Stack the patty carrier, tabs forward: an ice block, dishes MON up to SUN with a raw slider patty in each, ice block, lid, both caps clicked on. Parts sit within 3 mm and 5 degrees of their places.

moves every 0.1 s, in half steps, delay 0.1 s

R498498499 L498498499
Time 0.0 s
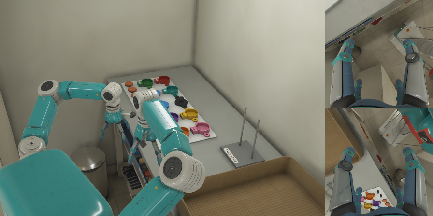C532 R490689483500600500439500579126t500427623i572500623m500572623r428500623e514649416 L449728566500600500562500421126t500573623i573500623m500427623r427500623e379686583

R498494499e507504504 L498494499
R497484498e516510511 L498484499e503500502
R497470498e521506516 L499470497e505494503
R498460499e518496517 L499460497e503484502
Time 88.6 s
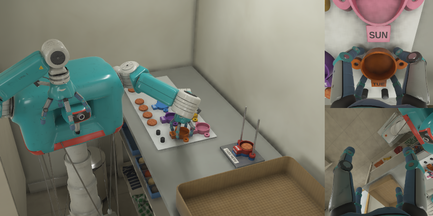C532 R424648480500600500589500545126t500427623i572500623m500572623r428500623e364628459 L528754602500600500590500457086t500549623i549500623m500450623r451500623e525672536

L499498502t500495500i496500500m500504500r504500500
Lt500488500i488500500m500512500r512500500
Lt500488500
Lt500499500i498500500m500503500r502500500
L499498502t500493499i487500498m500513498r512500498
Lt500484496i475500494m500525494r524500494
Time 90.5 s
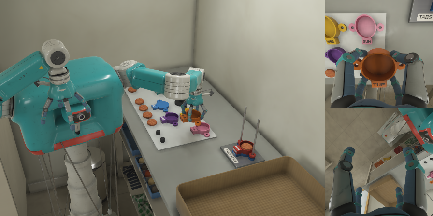C532 R424648480500600500589500545126t500427623i572500623m500572623r428500623e364628459 L544719592500600500590500457070t500541623i542500623m500458623r459500623e513644529

L558420461
L558422461
L564426460
L569432458
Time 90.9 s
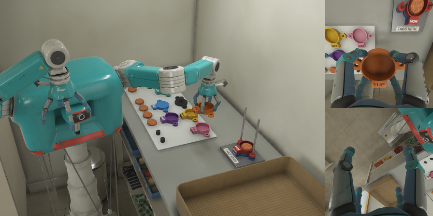C532 R424648480500600500589500545126t500427623i572500623m500572623r428500623e364628459 L555705584500600500590500457070t500541623i542500623m500458623r459500623e511640528

L574444454
L578456450
L581470449e530500524
L584482448
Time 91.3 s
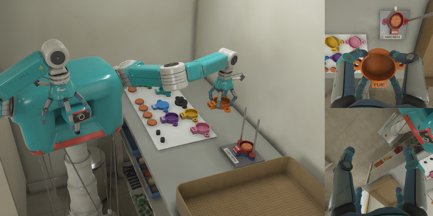C532 R424648480500600500589500545126t500427623i572500623m500572623r428500623e364628459 L572692574500600501590500457070t500541623i542500623m500458623r459500623e513639531

L577490452500500500500
L566496459
L543498471
L521498487
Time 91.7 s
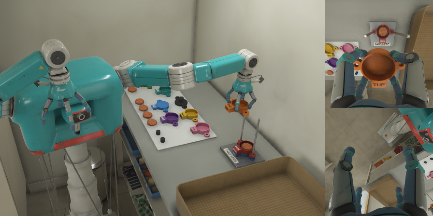C532 R424648480500600500589500545126t500427623i572500623m500572623r428500623e364628459 L590690563500600501590501457070t500541623i542500623m500458623r459500623e522642538

L507496495
L503496499
hold
hold
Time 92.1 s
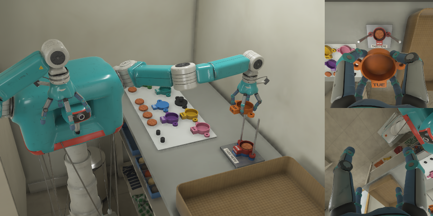C532 R424648480500600500589500545126t500427623i572500623m500572623r428500623e364628459 L592690561500600501590500457070t500541623i542500623m500458623r459500623e523642538

hold
L522504510500502500500
L546510516500504500500
L551516519e543516547
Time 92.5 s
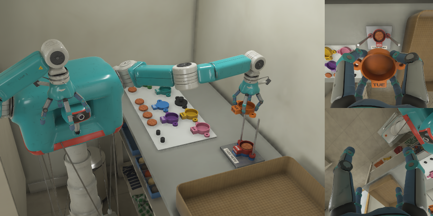C532 R424648480500600501589499545126t500427623i572500623m500572623r428500623e364628459 L595691562500600501590500456070t500541623i542500623m500458623r459500623e524643540

L543518517498504499500e536512543
L525518509
L509520505
L502524501500500500500
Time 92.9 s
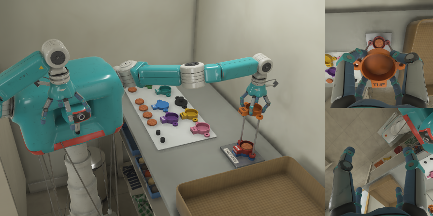C532 R424648480500600500589500545126t500427623i572500623m500572623r428500623e364628459 L603696565500600500589500454070t500541623i542500623m500458623r459500623e532647548

L500532500
L500558500
L500582500e503538490
L500596500
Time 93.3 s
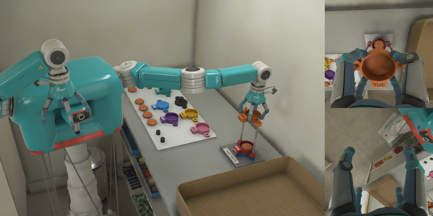C532 R424648480500600500589500545126t500427623i572500623m500572623r428500623e364628459 L603706564500600500589500454070t500541623i542500623m500458623r458500623e532651547

L500600500
L500604500
L500602500
L500586500e503546506
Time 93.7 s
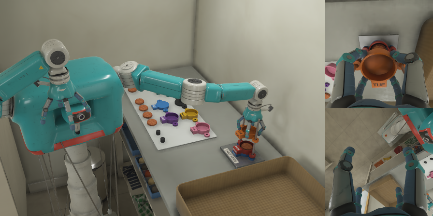C532 R424648480500600500589500545126t500427623i572500623m500572623r428500623e364628459 L603729564500600500589500455070t500541623i542500623m500458623r458500623e533663546

L500566500
L500542500
L500524500t500486497i477499494m500523494r523499494
Lt500495499i492500499m500508499r508500499
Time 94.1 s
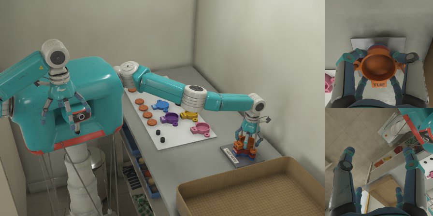C532 R424648480500600500589500545126t500427623i572500623m500572623r428500623e364628459 L603742564500600500589500455070t500541623i542500623m500457623r458500623e534673547

Lt500501500i501500500m500499500r499500500
Lt500502500i502500500m500498500r498500500
Lt500503500i503500500m500497500r497500500
Lt500504500i503500500m500497500r496500500
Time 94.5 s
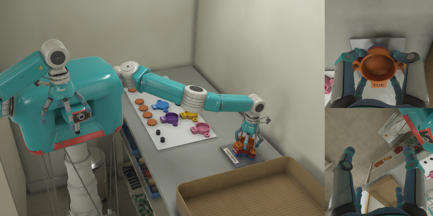C532 R424648480500600500589500545126t500427623i572500623m500572623r428500623e364628459 L603743564500600500589500454076t500543623i545500623m500454623r456500623e534673547

Lt500506500i506500500m500494500r494500500
Lt500505500i504500500m500496500
Li503500500m500498500
hold
hold
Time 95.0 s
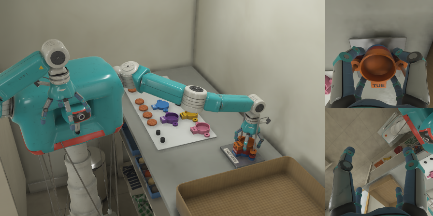C532 R424648480500600500589500545126t500427623i572500623m500572623r428500623e364628459 L603743564500600500589500454086t500549623i550500623m500450623r450500623e534673547

hold
L499472502
L499444502
L499416502
Re502500501 L499398502e496440495
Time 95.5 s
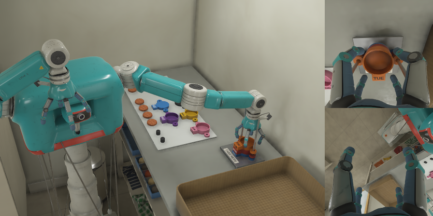C532 R424648480500600500589500545126t500427623i572500623m500572623r428500623e364628459 L603735564500600500589500454086t500549623i550500623m500450623r450500623e534670546

L499390502e497436498
L499388502e496440503
L499390502e498442508
L498392503t500495500i496500500m500504500r505500500e496444511
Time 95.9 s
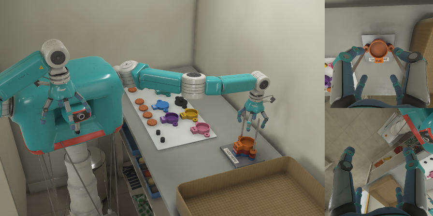C532 R424648480500600501589500545126t500427623i572500623m500572623r428500623e364628459 L603709564500600500589500454086t500549623i550500623m500450623r450500623e532654546

L488398514t500494500i495500500m500510500e492444507
L471412527i495500500m500505500r505500500e481446496
L448446549t500495500i495500500m500505500r505500500
L429480566500498500500t500496500i495500500m500504500r505500500
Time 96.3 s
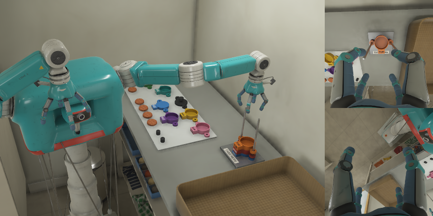C532 R424648480500600500589500545126t500427623i572500623m500572623r428500623e364628459 L597692570500600500589500454073t500543623i544500623m500456623r456500623e529642545

L421498573t500500501i499500500m500501500r501500500
L420502574t500494500i491500499m500510499r509500499e473480478
L418508573t500498500i497500500m500502500r502500500e481476489
L419514572t500493499i491500499m500509499r509500499
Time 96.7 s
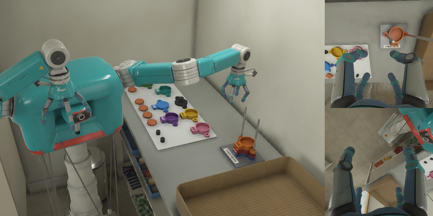C532 R424648480500600501589500545126t500427623i572500623m500572623r428500623e364628459 L582692584500600500589500455064t500539623i539500623m500462623r461500623e524639541

L420520570500498500500t500501500i502500500m500497500r498500500
L422526571
L423532569r496500501e506494510
L422536566e511494517
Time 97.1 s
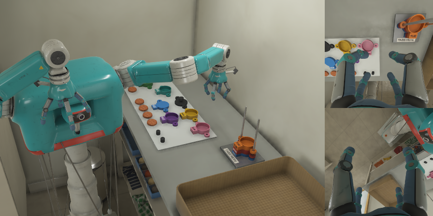C532 R424648480500600500589500545126t500427623i572500623m500572623r428500623e364628459 L564697599501600500590499456064t500539623i539500623m500461623r461500623e522637540

L423538565t500501500e516498520
L423540565502498501500e523502529
L423540565
L421540564
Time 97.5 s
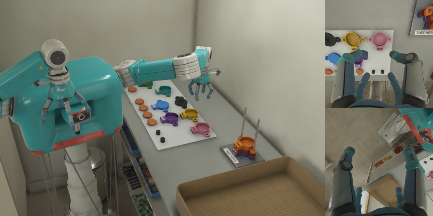C532 R424648480500600501589500545126t500427623i572500623m500572623r428500623e364628459 L545708614500600500590500457066t500540623i540500623m500460623r460500623e527636547

L421540564
L421540564
L420538561500498500500
L420538561
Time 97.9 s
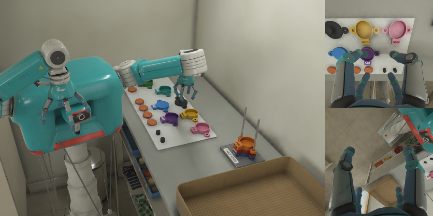C532 R424648480500600501589500545126t500427623i572500623m500572623r428500623e364628459 L528717628500600500590500457066t500540623i540500623m500460623r460500623e535637561

L420540561
L420540561
L419540560
L419540560500500500500
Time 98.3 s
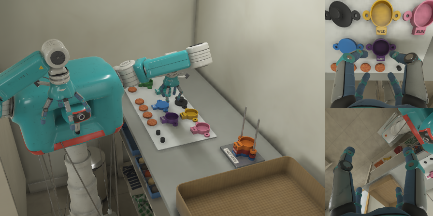C532 R424648480500600501589500545126t500427623i572500623m500572623r428500623e364628459 L511726640500600500591500458066t500540623i540500623m500460623r460500623e542639584

L419538560
L420538558
L418538557502498501500
L419538555
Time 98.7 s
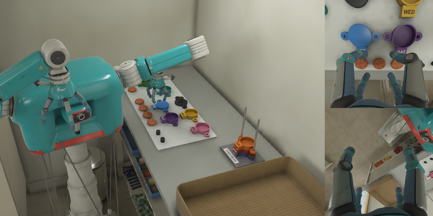C532 R424648480500600501589500545126t500427623i572500623m500572623r428500623e364628459 L493735653500600500591500458066t500540623i540500623m500460623r460500623e539643613

L423536551
L434530544
L457518529
L478508515
